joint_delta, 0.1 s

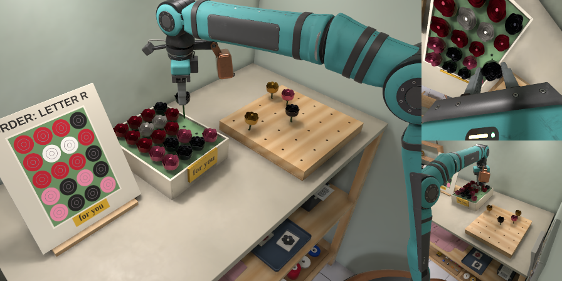R joints -16 16 78 0 85 141, 796 210 969, 0 0 -100, 81 -58 0, 40. Camera 71 706 1515, 60 -50 -63, -63 -77 1

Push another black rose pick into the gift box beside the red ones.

R499501525500473501496
